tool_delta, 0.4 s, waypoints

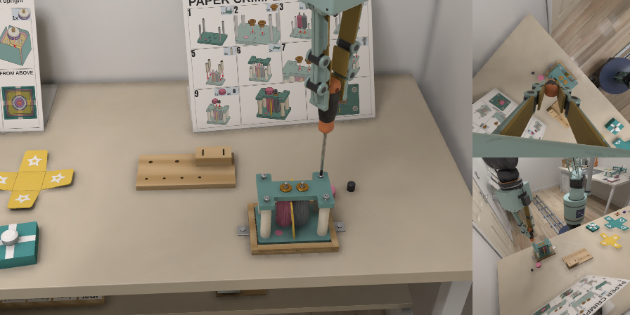R 150 580 886, 0 100 -1, -76 0 -65, 31. Base. Camera 869, 0 63 77, 100 0 0

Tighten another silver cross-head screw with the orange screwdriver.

R500500503500500513491 B500500500
